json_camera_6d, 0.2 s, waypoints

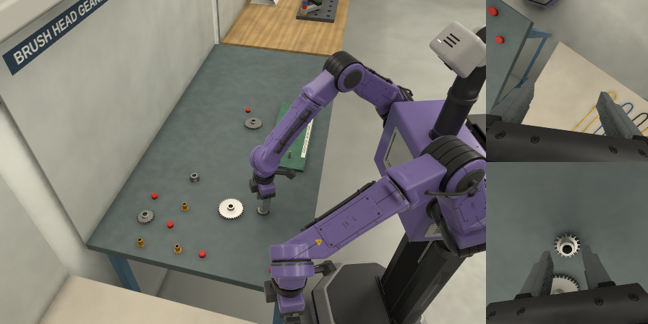R 69 137 1286, 1 70 71, 28 68 -68, 44. L 92 328 832, 1 70 71, 14 70 -70, 94. Base. Camera 1063, -1 -70 -71
{"right": {"position": [0.069, 0.137, 1.286], "rotation": [0.960, -0.204, 0.190, 0.279, 0.680, -0.678], "gripper": 0.044}, "left": {"position": [0.092, 0.328, 0.832], "rotation": [0.991, -0.106, 0.088, 0.137, 0.702, -0.699], "gripper": 0.094}, "base": [0.000, 0.000, 0.000]}

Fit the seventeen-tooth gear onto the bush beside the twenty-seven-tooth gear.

{"right": {"position": [0.069, 0.148, 1.296], "rotation": [0.960, -0.204, 0.190, 0.279, 0.680, -0.678], "gripper": 0.044}, "left": {"position": [0.091, 0.328, 0.832], "rotation": [0.991, -0.106, 0.087, 0.137, 0.702, -0.699], "gripper": 0.094}, "base": [0.000, 0.000, 0.000]}
